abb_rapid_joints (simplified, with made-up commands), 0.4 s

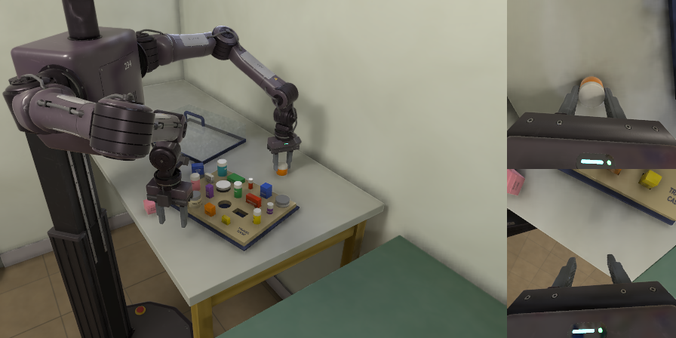R joints 99 27 -118 132 -67 -10 101, 286 -89 102, 0 0 -100, 100 2 0, 53. L joints 91 55 -122 78 -59 7 59, 503 407 30, 0 0 -100, -82 -58 0, 42. Torso joints 932. Base. Camera 694 -855 771, -20 84 -51, 97 24 2
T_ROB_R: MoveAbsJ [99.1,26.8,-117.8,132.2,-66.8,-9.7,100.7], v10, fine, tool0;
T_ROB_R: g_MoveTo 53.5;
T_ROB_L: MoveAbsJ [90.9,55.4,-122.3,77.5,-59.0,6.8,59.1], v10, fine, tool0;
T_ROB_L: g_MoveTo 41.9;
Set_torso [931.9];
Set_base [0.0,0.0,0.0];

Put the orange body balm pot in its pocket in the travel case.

T_ROB_R: MoveAbsJ [99.1,26.8,-117.8,132.3,-66.8,-9.8,100.7], v10, fine, tool0;
T_ROB_L: MoveAbsJ [93.4,57.1,-121.3,81.2,-61.8,5.8,60.8], v60, fine, tool0;
T_ROB_L: g_MoveTo 37.2;
Set_base [0.0,-0.1,0.0];
